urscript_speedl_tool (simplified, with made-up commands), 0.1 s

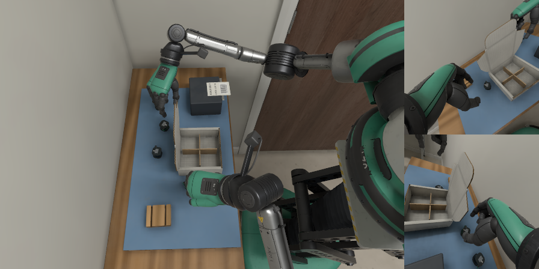R -96 677 489, 8 97 -21, -52 -14 -84, 29, tips 15 17 124, 15 77 126, 6 43 74, -10 40 66, -21 39 59. L 13 628 219, 4 97 25, 99 0 -15, 25, tips 15 -19 124, 15 -74 126, 6 -43 74, -10 -41 66, -21 -39 60. Base. Camera 799, 1 87 50, 100 -1 0

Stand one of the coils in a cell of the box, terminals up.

right: speedl(in_tool([0.018, 0.214, 0.109, -0.12, 0.19, -0.12]), a=5)
right: rq_move(184)
right: set_thumb([0.000, 0.066, -0.010])
right: set_index([0.000, -0.063, -0.010])
right: set_middle([0.000, 0.000, -0.009])
right: set_ring([0.000, 0.000, 0.000])
right: set_little([0.000, 0.000, 0.000])
left: speedl(in_tool([0.000, 0.000, 0.000, 0.00, 0.00, 0.00]), a=5)
left: rq_move(189)
left: set_thumb([0.000, 0.000, 0.000])
left: set_index([0.000, 0.000, 0.000])
left: set_middle([0.000, 0.000, 0.000])
left: set_ring([0.000, 0.000, 0.000])
left: set_little([0.000, 0.000, 0.000])
set_base([0.000, 0.000, 0.00])
